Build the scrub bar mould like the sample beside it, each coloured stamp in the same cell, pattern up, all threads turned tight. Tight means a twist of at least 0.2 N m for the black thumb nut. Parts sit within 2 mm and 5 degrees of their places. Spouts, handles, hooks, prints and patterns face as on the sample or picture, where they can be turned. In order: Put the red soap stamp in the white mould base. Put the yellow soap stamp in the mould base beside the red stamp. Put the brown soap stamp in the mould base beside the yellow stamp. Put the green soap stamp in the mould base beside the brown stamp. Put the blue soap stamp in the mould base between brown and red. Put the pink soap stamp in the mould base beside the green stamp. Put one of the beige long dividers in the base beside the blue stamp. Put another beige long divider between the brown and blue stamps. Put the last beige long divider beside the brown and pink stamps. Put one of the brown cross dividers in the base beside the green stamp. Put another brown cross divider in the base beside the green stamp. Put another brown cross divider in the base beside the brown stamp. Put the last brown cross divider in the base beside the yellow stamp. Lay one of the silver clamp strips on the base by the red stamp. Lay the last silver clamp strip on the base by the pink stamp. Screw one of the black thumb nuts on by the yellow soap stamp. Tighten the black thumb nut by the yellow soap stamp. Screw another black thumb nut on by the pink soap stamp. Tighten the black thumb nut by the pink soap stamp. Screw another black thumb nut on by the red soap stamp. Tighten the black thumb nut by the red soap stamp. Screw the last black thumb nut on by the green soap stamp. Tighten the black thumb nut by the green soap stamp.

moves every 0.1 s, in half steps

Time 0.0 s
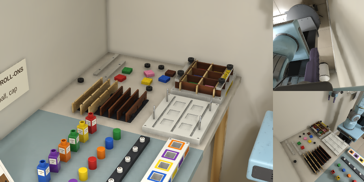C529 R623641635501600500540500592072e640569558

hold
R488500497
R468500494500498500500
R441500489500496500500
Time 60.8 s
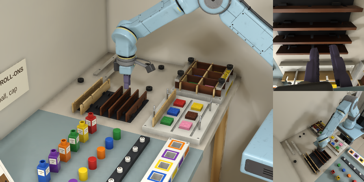C529 R488698610501600502513498599018e557608591

R459502519498432501500
R459502522497432500500
R456504521500432500500
R457504520500432500500
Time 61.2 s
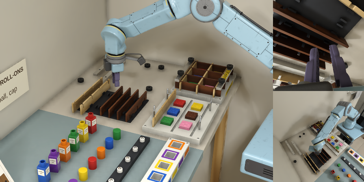C529 R479699614501600501463499593018e553618597

R459504519500432500500
R457506520498430501500
R457510520498430501500
R462514519500438500500
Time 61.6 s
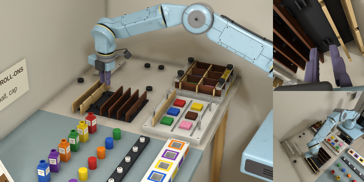C529 R470700618501600501422500562018e547631600

R468520514500450500500
R479520509500466500500
hold
hold
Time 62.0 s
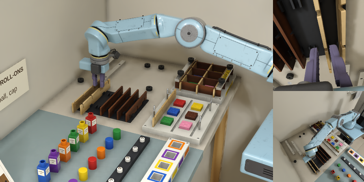C529 R465704621501600501408501540018e543641600

hold
hold
R489506489
R480514477
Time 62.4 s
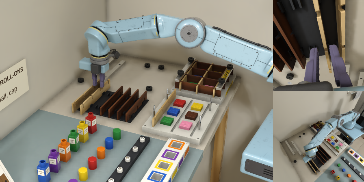C529 R464704620501600501408501540018e542642599

R481524479
R490528490
R495528496
R497526500
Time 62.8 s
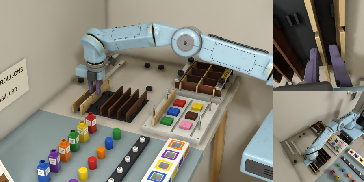C529 R462710617501600501408501540018e540648597

R498512501
R498504501
hold
R500500500500500500482
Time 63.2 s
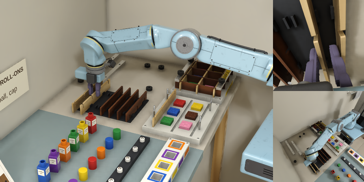C529 R461711617501600501408501540018e539650597

hold
R500500500
hold
hold
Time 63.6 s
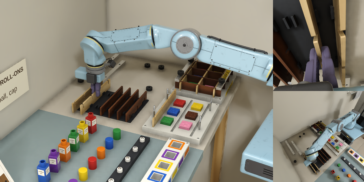C529 R461711617501600501408501540005e539650597

hold
R500498500
R500482500
R502460499
R511436494
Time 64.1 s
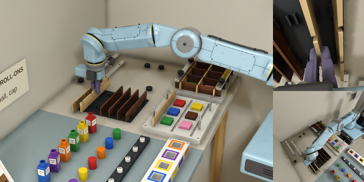C529 R461707617501600501408501540005e540648597

R524424489
R539436485
R551456481
R556468477
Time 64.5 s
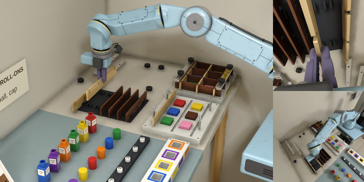C529 R469694614501600501408500540005e547628598

R566474474e557410509
R580482469502500499500e563410507
R590490466
R596494461
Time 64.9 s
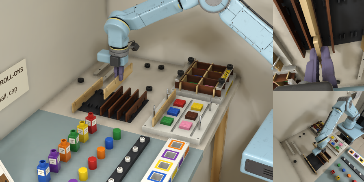C529 R485690607501600502408500540005e561608599

R598498463
R599500464502500499500
R598502463
R599502462
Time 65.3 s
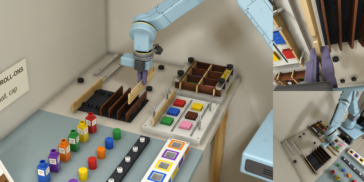C529 R506690599501600502408500540005e574593595

R596502464
R590506466
R584514468
R580522469502500499500
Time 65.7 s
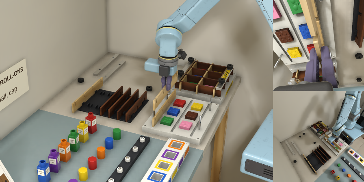C529 R526691591501600502408500540005e586584590

R569534475
R555544480
R534544489
R518538494
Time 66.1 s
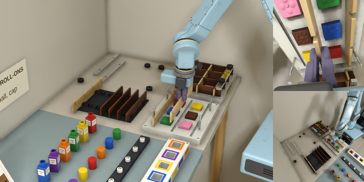C529 R538699587501600503408500540005e587583588

R508526497
hold
R500502500
hold
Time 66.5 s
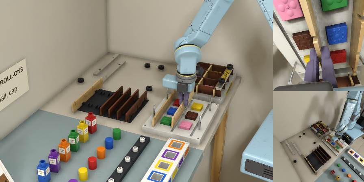C529 R539703586501600503408500540005e585584588

hold
hold
R500506500
R500516500
R499518498497500500500
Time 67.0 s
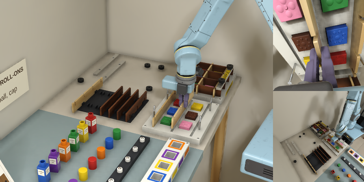C529 R539705586501600503408500540005e583585588

R499516498
R500512500
R500508500
R499504498
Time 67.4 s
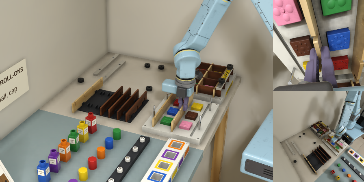C529 R539707586501600502408501540005e581587589

R498502497
R498502497498500501500
R499504498497500502500
R500506500
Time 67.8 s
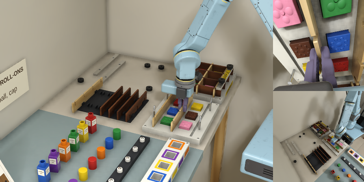C529 R539708586501600500408500540005e581587590

R500506500498500501500
R500504500
hold
hold
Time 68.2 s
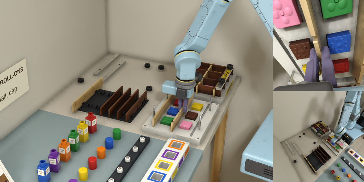C529 R539709586500600500408500540005e581587590

R500502500500500500512
hold
hold
hold
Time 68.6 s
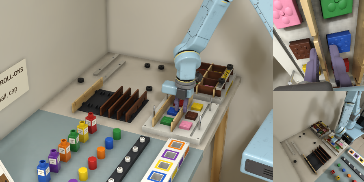C529 R539709586500600500408500540018e581587590

R503494500
R506476498
R503450500
R491426505
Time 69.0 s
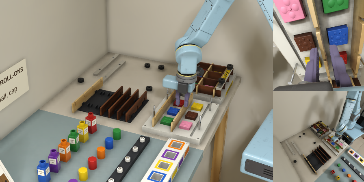C529 R539701586500600500408500540018e585584590

R464434515498500501500
R430464531500500503500
R408492541502500503500
R400500544504500505500
